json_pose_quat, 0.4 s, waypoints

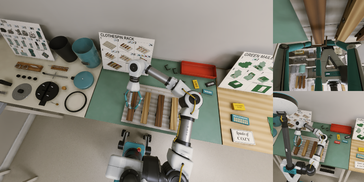R 415 77 930, -68 2 -73, -43 -81 39, 34, tips 0 -32 199, 30 18 199, 3 -1 197. Base. Camera 281 7 1635, 35 7 -93, 18 -98 0
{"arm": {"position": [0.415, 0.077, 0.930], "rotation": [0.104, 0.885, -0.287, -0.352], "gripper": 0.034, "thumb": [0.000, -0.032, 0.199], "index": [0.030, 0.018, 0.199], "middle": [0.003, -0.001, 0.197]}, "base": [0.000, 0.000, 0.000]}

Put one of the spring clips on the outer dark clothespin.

{"arm": {"position": [0.403, 0.070, 0.917], "rotation": [0.084, 0.896, -0.224, -0.375], "gripper": 0.019, "thumb": [0.000, -0.021, 0.197], "index": [0.017, 0.004, 0.196], "middle": [0.006, -0.003, 0.195]}}
